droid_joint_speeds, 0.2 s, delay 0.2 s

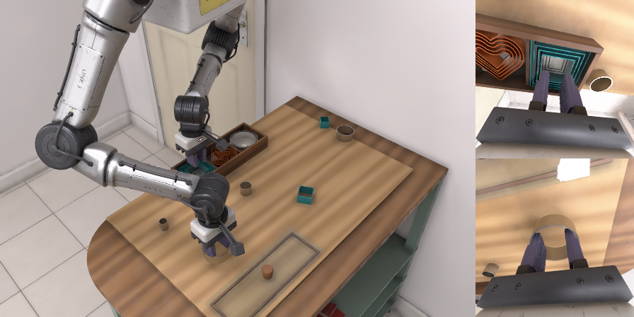R joints -16 36 -17 107 28 -79 34, 274 -331 85, 0 0 -100, -17 -99 0, 32. L joints -23 -5 -65 94 -22 -88 56, 37 -123 91, 0 -1 -100, -14 -99 1, 20. Torso joints 613. Base. Camera 720 -802 928, -46 59 -66, 81 59 -3

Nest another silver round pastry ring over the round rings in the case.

[-0.14, -0.23, -0.24, 0.29, -0.40, -0.17, 0.27, 0.64, -0.07, 0.27, 0.45, 0.47, 0.17, -0.03, 0.23, 0.92, -0.003, 0.000, 0.000, 0.00]
